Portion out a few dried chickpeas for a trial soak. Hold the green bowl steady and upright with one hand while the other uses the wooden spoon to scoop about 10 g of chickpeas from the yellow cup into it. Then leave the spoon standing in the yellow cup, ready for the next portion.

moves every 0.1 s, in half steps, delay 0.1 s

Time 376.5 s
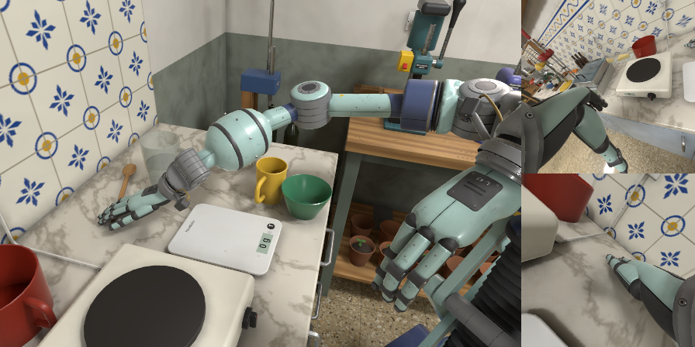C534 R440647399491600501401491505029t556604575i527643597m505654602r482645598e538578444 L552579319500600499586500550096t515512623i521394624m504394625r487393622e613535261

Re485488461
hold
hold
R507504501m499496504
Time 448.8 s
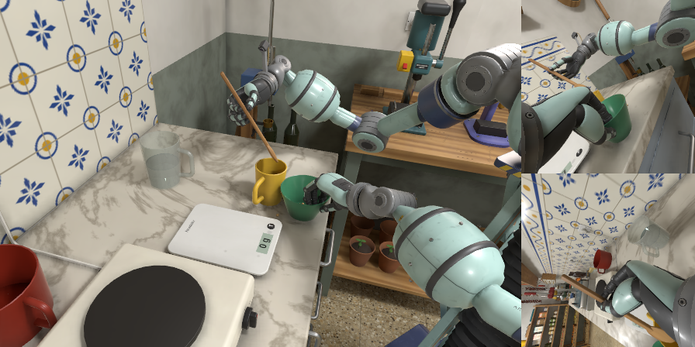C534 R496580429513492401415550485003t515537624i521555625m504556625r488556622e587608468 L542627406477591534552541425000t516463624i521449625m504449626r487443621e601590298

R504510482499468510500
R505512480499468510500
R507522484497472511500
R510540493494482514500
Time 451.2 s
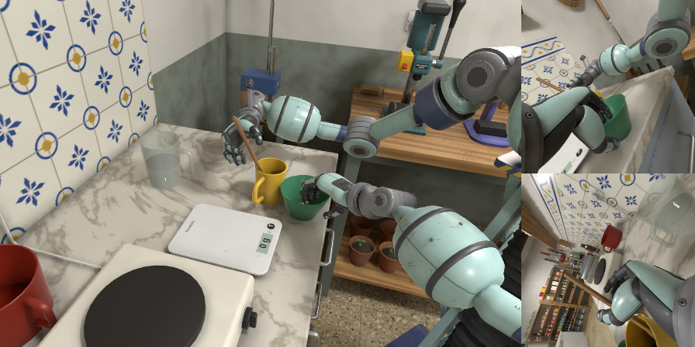C534 R499601425544492410417536456035t515521624i521572625m503572625r488573621e579609461 L542627406477591534552541425038t515481624i522428626m504428626r487424622e601590298

hold
Lr500502500
hold
Lr500501500
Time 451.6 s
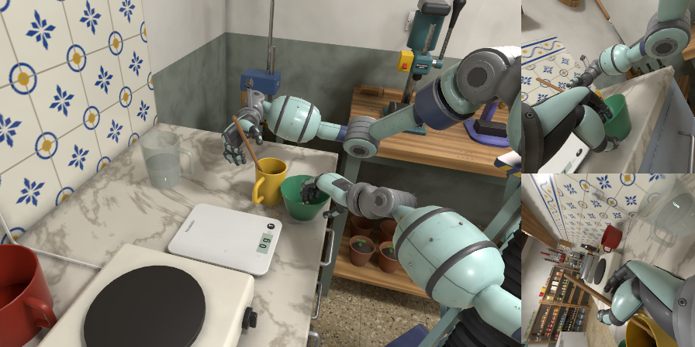C534 R499601425544492410417536456035t515521624i521572625m503572625r488573622e579609461 L542627406477591534552541425037t515479624i522428626m504427626r487426622e601590298

hold
hold
hold
hold
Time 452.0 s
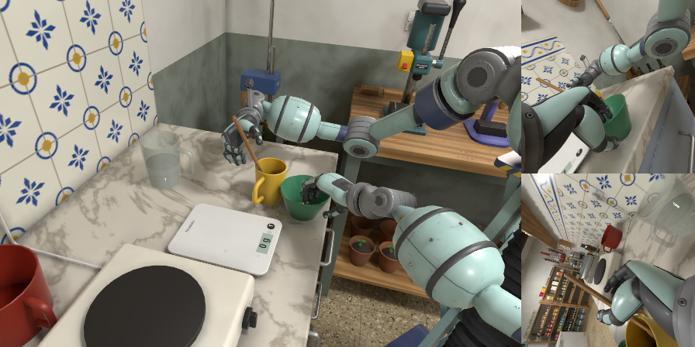C534 R499601425544492410417536456035t515521624i521572625m503572625r488573622e579609461 L542627406477591534552541425037t515479624i522428626m504427626r488427622e601590298

hold
hold
hold
hold
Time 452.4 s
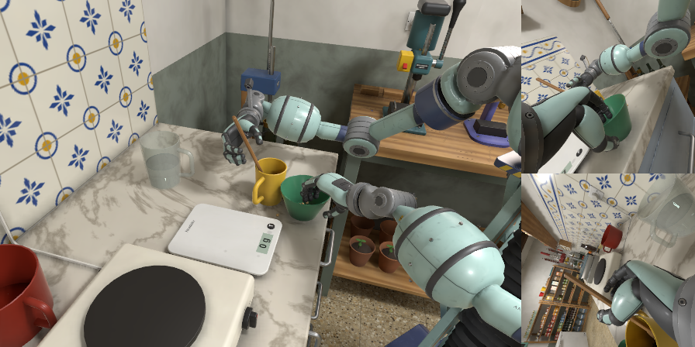C534 R499601425544492410417536456035t515521624i521572625m503572625r488573622e579609461 L542627406477591534552541425037t515479624i522428626m504427626r488427622e601590298

hold
R496500516 L510484496
R489500534 L514466489
R482500550501500501500 L515452481
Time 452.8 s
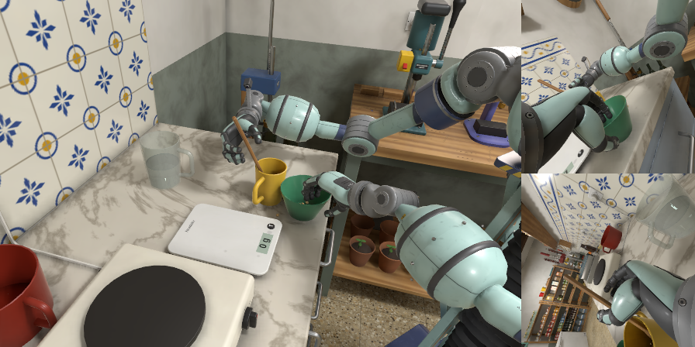C534 R498601427544492410417536457035t515521624i521572625m503572625r488573621e578608462 L543625405477591534552541425037t515479624i522428626m504427626r488427622e601590298

R479502553501500504500 L521444476
R488500544506498508500 L527442462
R502498530509498514500t500499500i500502500m501502500r500501500 L531444449
R514494514513496521500t500497500i500503500m501503500r500503500 L538450436
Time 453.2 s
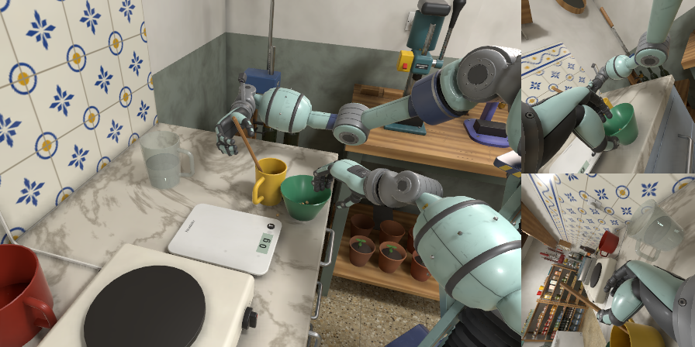C534 R494601437545497411416533457036t515521624i521572625m504572625r488573622e572601465 L547613398477591534552541425037t515479624i522428626m504427626r488427622e600585290

R524494501517494528500 L542452426
R527492496517494531500 L543454422e526456413
R528494494517496531500 L544452420e533454412
R528494494519496530500 L543454422e539452415
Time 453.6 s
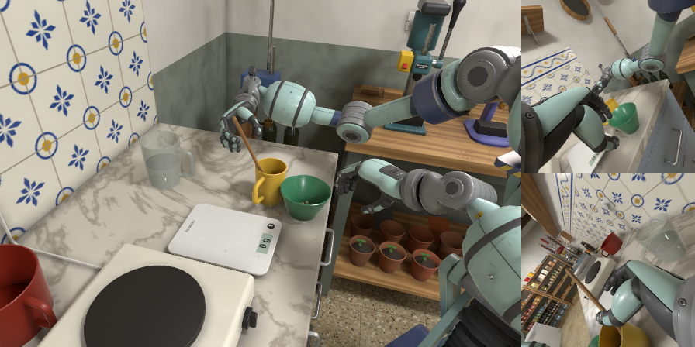C534 R498601438547518413412520457041t515519624i521575625m504575625r488576622e574601467 L555602381476591534552542425037t515479624i522428626m504427626r488427622e605579273

R528492494519494530500 L543454422e544448418
R527492496517494531500 L543454422e552446419
R530494495517494531500 L542456423
R530494495517494528500 L535462436
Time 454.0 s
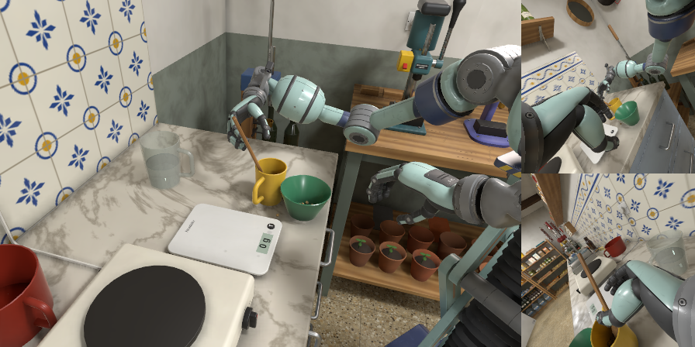C534 R503601437543540419411506455041t515518624i521575625m504575625r488576622e580603469 L564592363476591534552542425037t515479624i522428626m504427626r488427622e615570255

R530492495517494528500 L528470452
R530494495517494531500 L518484476
R530498495517494531500
R532500495517494528500
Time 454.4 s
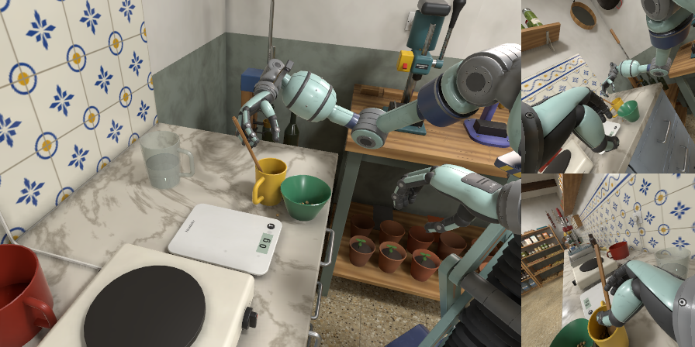C534 R509601436534560428413492451041t515518624i521575625m504575625r488576622e586606470 L568586354477591534552542425037t515479624i522428626m504427626r488427622e624563245

R537502494517494528500
R541504493517494531500
R545506494517494531500
R548510494517496531500
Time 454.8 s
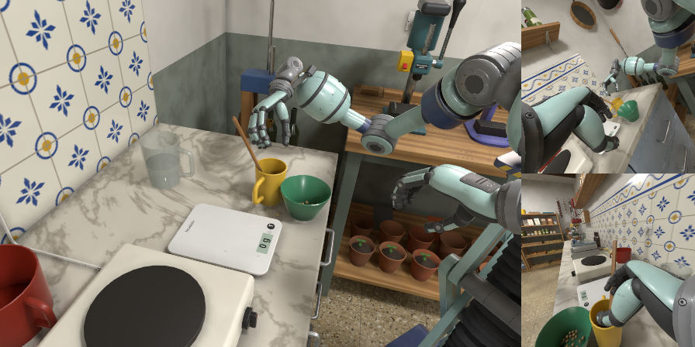C534 R516602435521576439419479446041t515518624i521575625m504575625r488576622e594610469 L568587354477591534552541425037t515479624i522428626m504427626r488427622e624563246

R551514494517496531500
R554518494516494530500
R557520494516494530500
R559522494516496530500
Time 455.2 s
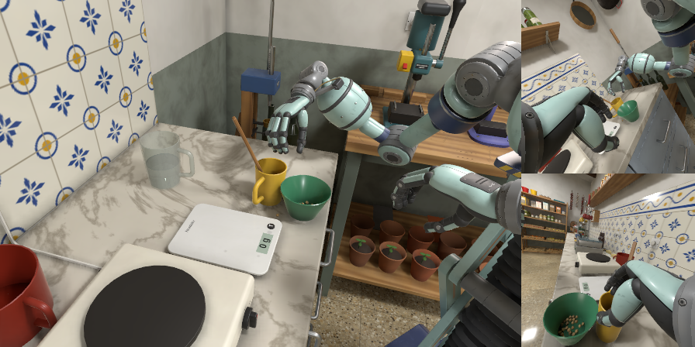C534 R527606434504586450427468440041t515518624i521575625m504575625r488576622e607616465 L568587354477591534552541425037t515479624i522428626m504427626r488427622e624563246

R562524494517496531500
R562526494517494531500
R561526495516494530500
R552522495513496524500
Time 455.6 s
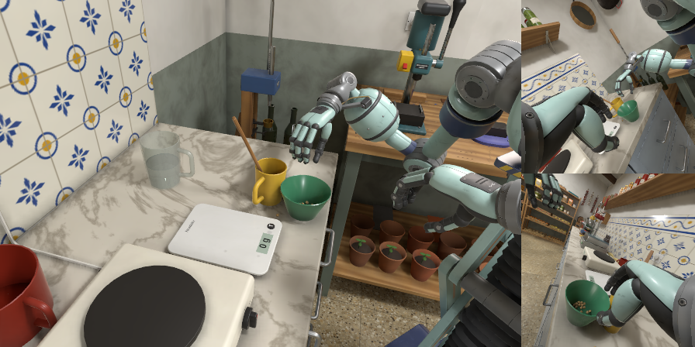C534 R539612432484591462438460433041t515518624i521575625m504575625r488576622e624622458 L568587354477591534552541425037t515479624i522428626m504427626r488427622e624563246

R540516497510498518500
R523510500504498510500
hold
R501500501500500500500
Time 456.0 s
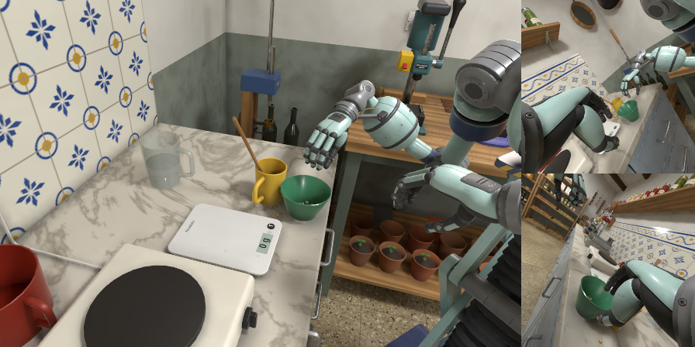C534 R545615432473590467443457429041t515518624i521575625m504575625r488576622e637624450 L568587354477591534552541425037t515479624i522428626m504427626r488427622e624563246

hold
hold
hold
hold
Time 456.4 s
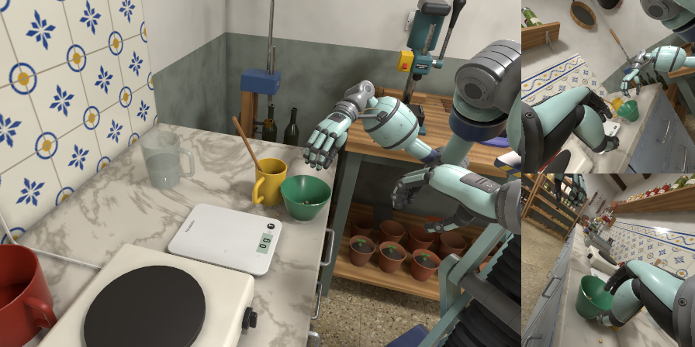C534 R545615432473591467443458429041t515518624i521575625m504575625r488576622e637624450 L568587354477591534552541425037t515479624i522428626m504427626r488427622e624563246

hold
hold
hold
hold
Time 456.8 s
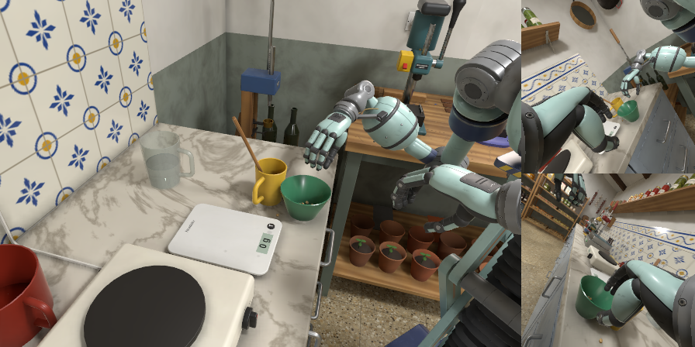C534 R545615432473591467443458429041t515518624i521575625m504575625r488576622e637624450 L568587354477591534552541425037t515479624i522428626m504427626r488427622e624563246

hold
hold
hold
R501508499
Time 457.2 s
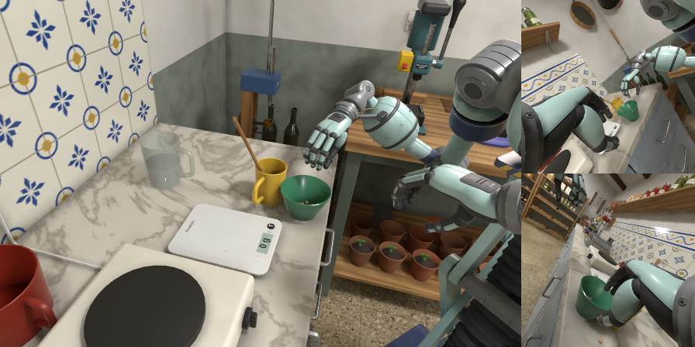C534 R545615432473591467443458429041t515518624i521575625m504575625r488576622e637624450 L568587354477591534552541425037t515479624i522428626m504427626r488427622e624563246

R497518494
R494528489
R493532487
R493534487
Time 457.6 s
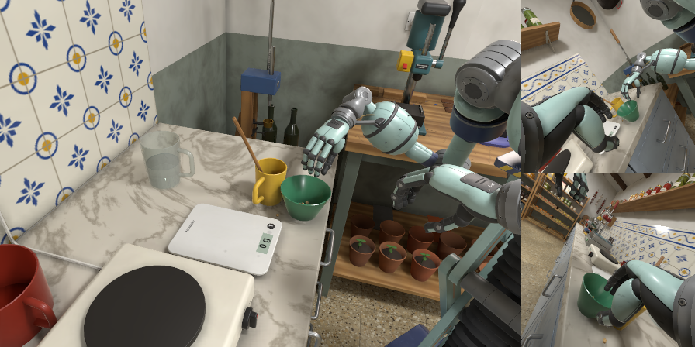C534 R544620430473591467443458429041t515518624i521575625m504575625r488576622e637625448 L568587354477591534552541425037t515479624i522428626m504427626r488427622e624563246

R493534487
R494528489
R497522492e489502503
Re490498510
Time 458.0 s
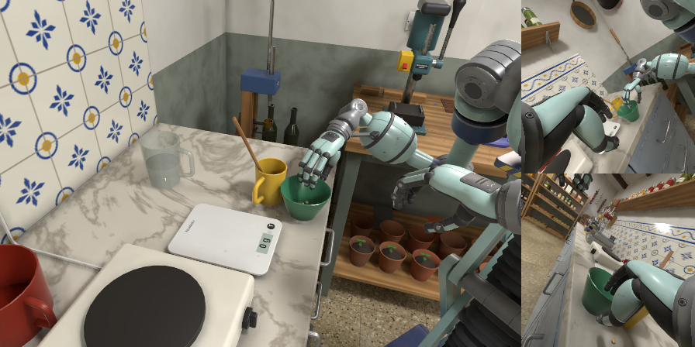C534 R542626427473591467443458429041t515518624i521575625m504575625r488576622e638626444 L568587354477591534552541425037t515479624i522428626m504427626r488427622e624563246

R501502501
hold
Rt500503500i500498500m500499500r500498500
Rt500506500i500495500m500496500r500495500
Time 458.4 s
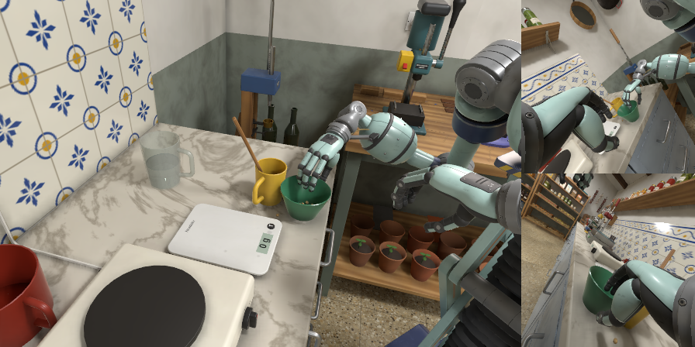C534 R542627426473591467443458429041t515518624i521575625m504575625r488576622e639625445 L568587354477591534552541425037t515479624i522428626m504427626r488427622e624563246

hold
Rt500505500i500495500m500496500r500495500
Rt500504500i500495500m500496500r500495500
Rt500504500i500495500m500496500r500495500
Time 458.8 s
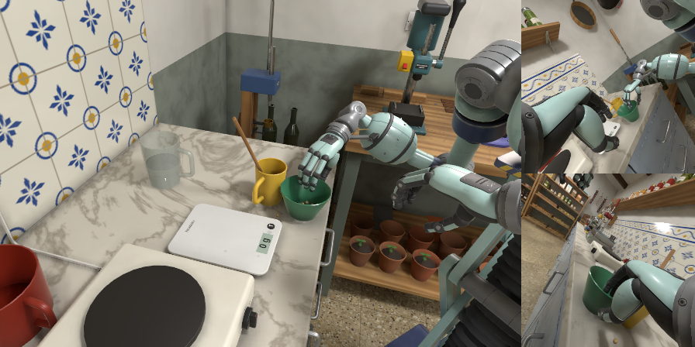C534 R542627426473591467443458429029t515525624i521569625m504570625r488570622e639625445 L568587354477591534552541425037t515479624i522428626m504427626r488427622e624563246

Rt500504500i500495500m500496500r500495500
Rt500504500i500495500m500496500r500495500
Rt500504500i500495500m499496500r500495500
Rt500504500i500495500m499496500r500495500
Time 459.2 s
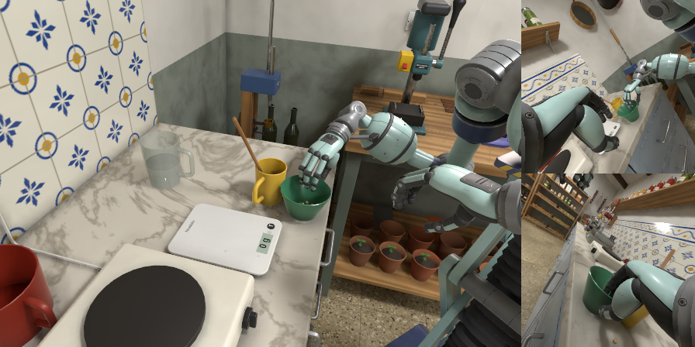C534 R542627426473591467443458429018t515530625i521562626m504565625r488563622e639625445 L568587354477591534552541425037t515479624i522428626m504427626r488427622e624563246

Rt500505500i500494500m500496500r500495500
Rt499505500i500494500m500495500r500495500
Rt499505500i500494500m500495500r500497500
Rt500500499i500494499m500495500r500500499
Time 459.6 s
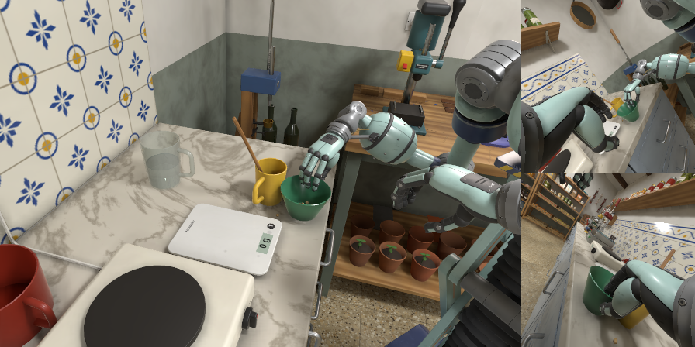C534 R542627426473591467443458429008t515534625i521555626m504559625r487558622e639625445 L568587354477591534552541425037t515479624i522428626m504427626r488427622e624563246

Rt500499499m500495500
Rm500495500
Rm500495500
Rt500506498i499498499m500500499
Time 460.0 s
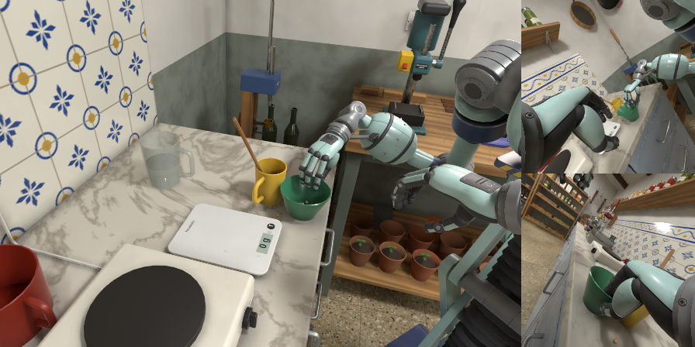C534 R542627426473591467443458429003t515533624i521551625m504553625r487559621e639625445 L568587354477591534552541425037t515479624i522428626m504427626r488427622e624563246

Rt501511497i499496498m500500498
Rm500501499
Ri500495499r500499500
Rt501510497i499493498m500498500
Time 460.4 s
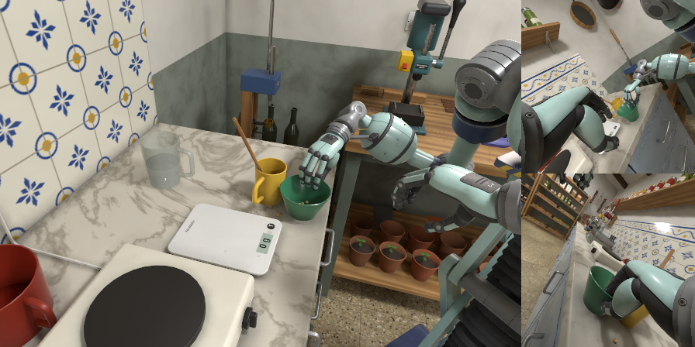C534 R542627427473591467443458429001t515536624i521551625m504553624r487559621e639625445 L568587354477591534552541425037t515479624i522428626m504427626r488427622e624563246

Rt501512496i499492497m501497499r500498499
Rt501513496i499492496r500497499
Rt501514495i500491496
Rt501515495r500498500
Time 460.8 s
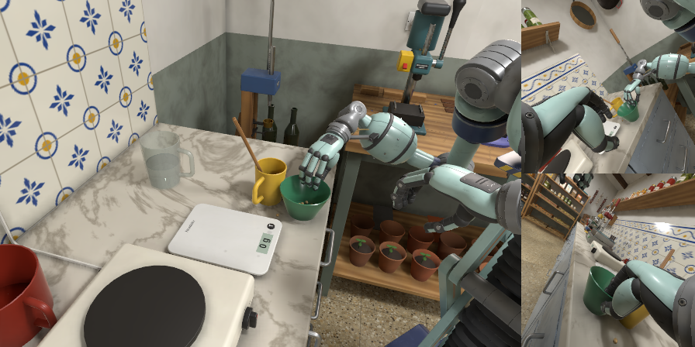C534 R542627426473591467443458429000t515536624i521550625m505552624r487558621e639625445 L568587354477591534552541425037t515479624i522428626m504427626r488427622e624563246

hold
Ri498491496
R503500503t501516495r501497499
Ri498490496
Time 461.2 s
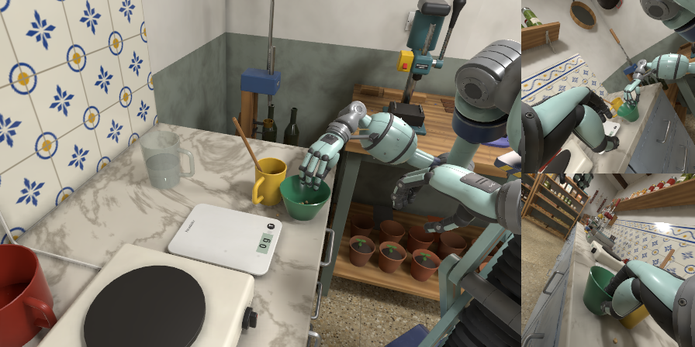C534 R542627426473591467443458429000t515537624i521550625m505552624r487558622e639625445 L568587354477591534552541425037t515479624i522428626m504427626r488427622e624563246

Rt502516494m500498499
Rt502516494i499489495m500497499
hold
Rt502517494i500488495
